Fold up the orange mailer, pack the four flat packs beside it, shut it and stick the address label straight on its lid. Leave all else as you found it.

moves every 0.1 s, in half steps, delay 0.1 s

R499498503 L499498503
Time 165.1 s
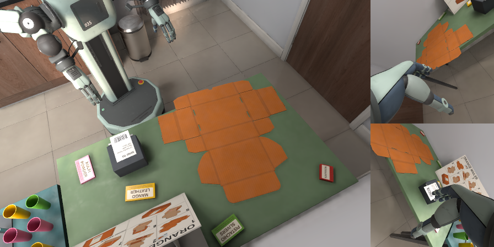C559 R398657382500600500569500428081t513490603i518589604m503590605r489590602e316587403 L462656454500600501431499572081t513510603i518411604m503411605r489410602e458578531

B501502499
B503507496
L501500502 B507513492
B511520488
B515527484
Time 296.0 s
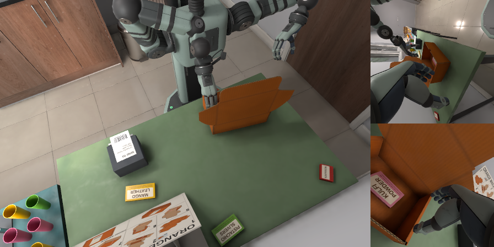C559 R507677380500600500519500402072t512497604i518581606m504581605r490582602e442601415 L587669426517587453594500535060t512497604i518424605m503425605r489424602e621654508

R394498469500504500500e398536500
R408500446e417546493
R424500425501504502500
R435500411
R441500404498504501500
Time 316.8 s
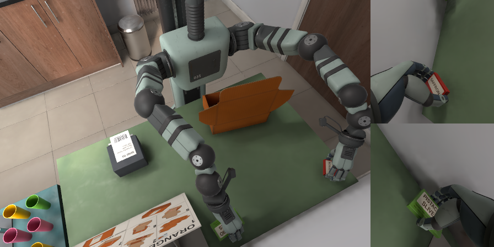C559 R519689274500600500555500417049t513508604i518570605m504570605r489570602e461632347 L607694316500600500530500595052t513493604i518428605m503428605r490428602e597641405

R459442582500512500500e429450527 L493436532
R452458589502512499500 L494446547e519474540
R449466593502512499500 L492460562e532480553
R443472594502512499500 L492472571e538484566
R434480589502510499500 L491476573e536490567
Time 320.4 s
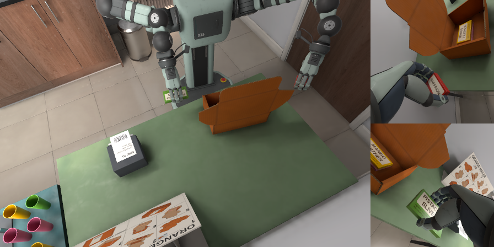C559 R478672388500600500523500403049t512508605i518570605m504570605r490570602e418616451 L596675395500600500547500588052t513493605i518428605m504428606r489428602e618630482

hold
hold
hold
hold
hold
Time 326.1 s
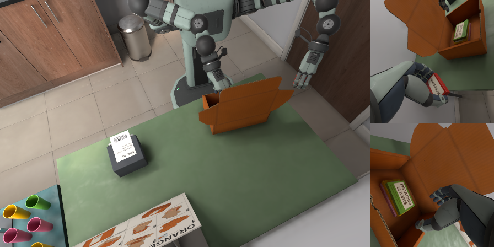C559 R519676383498599486553489416060t513503604i518576606m504576605r489577602e450611442 L596675396500600500547500588052t513493605i518428605m503428606r490428603e619630484

R434496501487466504500 L410502483500472500500
R440498500487466504500 L397500480500470500500
R449498500485464505500 L400500481500468500500r500502500
R458496500485464505500e439532507 L403502482500468500500
R465496501487464504500e447534505 L402502480498468501500
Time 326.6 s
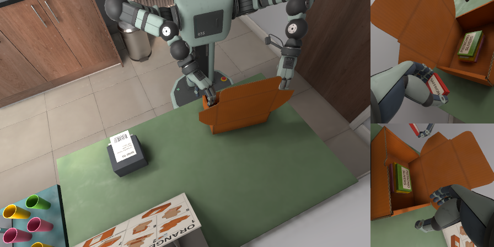C559 R504675382501596472578482441060t513503604i518576606m504576605r489577602e427616446 L572675391500600500522500598052t512493605i518428605m503428606r489428603e611626476

R471498499487466506500e456530505 L402502480498468501500
R471498500485466505500e463528506 L402504480500468500500
R473498500485466505500 L403502482500468500500
R476498500485464505500 L405508483501468502500
R478498500487464504500 L416526482500472500500
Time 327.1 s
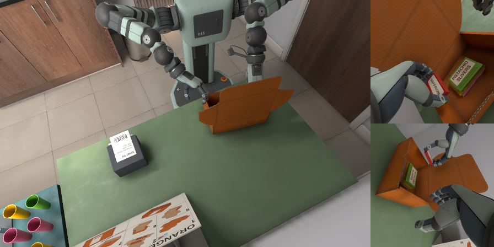C559 R496674381508592461594480472060t513503604i518576606m504576605r489577602e414624449 L545676386500600500492500600052t512493605i518428605m503428606r489428603e587620463

R482498500487466504500 L439550483500478500500e417516465
R482498500486466507500 L468574484498488501500
R484498499486464507500 L493578490498496501500
R485496501487464504500 L504554498
R482498500487464504500 L504526503
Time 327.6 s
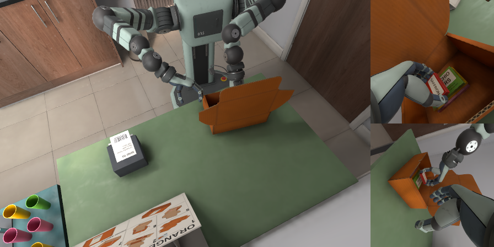C559 R491673380519587454598483508060t513503604i518576606m504576605r489577602e409628450 L534692381500600500478500598052t512493605i518428605m503428606r489428603e571625454

R480498501485464505500 L502516504
R482498500485466505500 L501512502
R484498499485466505500
R483498497487466504500
R483498497487464504500
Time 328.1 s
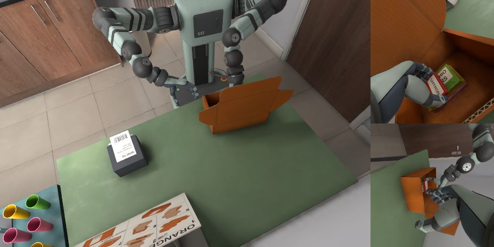C559 R486673380532581450590490542060t513503604i518576606m504576605r489577602e409629450 L534695381500600499478501598052t512493605i518428605m503428605r489428603e571626453

R483498497486464507500
R483498497486464507500
R486498498488472503500
R493498499494486501500
R500500500498496501500 L502506504
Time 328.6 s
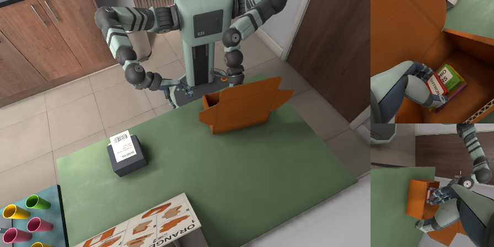C559 R482672379544576453574499567060t513503604i518576606m504576605r489577602e412628447 L534695381500600499478501598052t512493605i518428605m503428605r489428603e571626453

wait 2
Lt502477497r499502500
R502498504
R504496503
R504496503
hold
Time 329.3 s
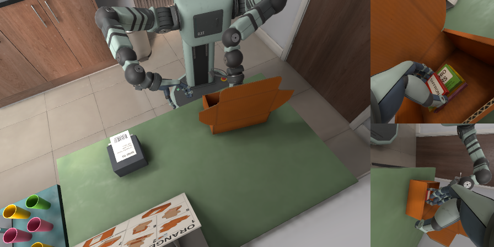C559 R482672379544576453574500568060t513503604i518576606m504576605r489577602e413627447 L534695381500600499478501598052t512493605i518428605m503428605r488428603e571626453

hold
L501500502500500500500
hold
hold
hold
L501498502
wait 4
Lt501487499i500507500m500504500r500501500
Lt500499500i500501500m500501500r500501500
Lt500501500i500499500m500499500r500499500
hold
Lt500499500i500499500m500499500r500498500
